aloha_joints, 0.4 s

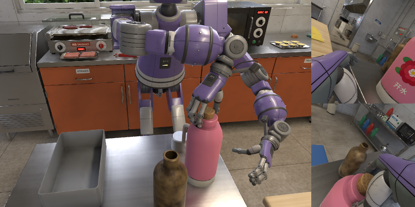R joints 123 -2 -96 80 71 -113 136, 520 49 244, 2 1 -100, 53 -85 1, 57, tips 15 10 124, 21 83 126, 3 82 125, -13 76 122. L joints 47 44 -36 67 144 -45 -39, 526 193 44, -3 -92 -40, -99 9 -14, 96, tips 15 31 112, 21 -123 112, 4 -124 113, -13 -125 110. Torso joints 411. Base. Camera 1068 -177 633, -86 11 -50, 13 99 0
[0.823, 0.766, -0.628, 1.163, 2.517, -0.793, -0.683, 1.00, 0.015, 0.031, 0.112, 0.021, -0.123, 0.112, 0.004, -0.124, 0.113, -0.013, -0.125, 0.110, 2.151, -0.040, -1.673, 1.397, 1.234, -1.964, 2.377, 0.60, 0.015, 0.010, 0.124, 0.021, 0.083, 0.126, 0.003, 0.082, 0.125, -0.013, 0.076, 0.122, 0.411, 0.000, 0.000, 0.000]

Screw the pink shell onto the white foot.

[0.823, 0.768, -0.628, 1.168, 2.517, -0.790, -0.681, 1.00, 0.015, 0.031, 0.111, 0.021, -0.123, 0.113, 0.004, -0.124, 0.113, -0.013, -0.125, 0.110, 2.177, -0.036, -1.686, 1.409, 1.248, -1.944, 2.352, 0.70, 0.014, 0.004, 0.124, 0.021, 0.090, 0.125, 0.003, 0.089, 0.125, -0.013, 0.085, 0.122, 0.410, 0.000, 0.000, 0.000]
